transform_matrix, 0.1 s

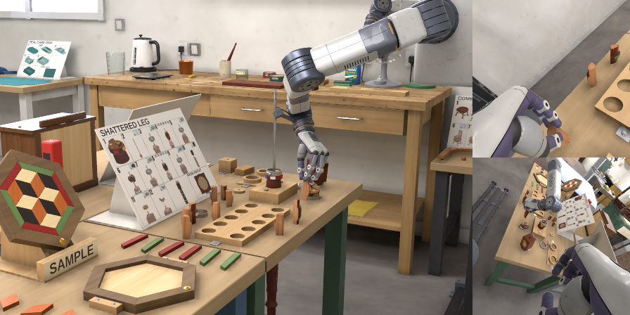R 400 -331 369, 0 0 -100, 32 95 0, 16, tips 17 25 106, 17 69 108, 7 43 74, -10 40 66, -22 39 60. L 403 195 74, 10 23 -97, 91 -41 -1, 10, tips 15 -33 124, 23 -53 125, 6 -62 126, -10 -43 57, -22 -42 52. Base. Camera -304 1989 587, 45 -86 -23, -88 -47 0
right matrix: -0.949 0.316 0.000 0.400 0.316 0.949 0.000 -0.331 0.000 0.000 -1.000 0.369; gripper: 0.016; thumb: 0.017 0.025 0.106; index: 0.017 0.069 0.108; middle: 0.007 0.043 0.074; ring: -0.010 0.040 0.066; little: -0.022 0.039 0.060
left matrix: 0.398 0.912 0.099 0.403 0.881 -0.410 0.234 0.195 0.254 -0.006 -0.967 0.074; gripper: 0.010; thumb: 0.015 -0.033 0.124; index: 0.023 -0.053 0.125; middle: 0.006 -0.062 0.126; ring: -0.010 -0.043 0.057; little: -0.022 -0.042 0.052
base: 0.000 0.000 0.000

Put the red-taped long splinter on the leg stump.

right gripper: 0.017; thumb: 0.017 0.024 0.106; middle: 0.007 0.043 0.075; little: -0.021 0.039 0.060
left matrix: 0.398 0.912 0.100 0.403 0.881 -0.410 0.234 0.195 0.254 -0.005 -0.967 0.087; gripper: 0.000; thumb: 0.015 -0.041 0.122; index: 0.023 -0.051 0.124; middle: 0.006 -0.056 0.123; ring: -0.011 -0.043 0.057
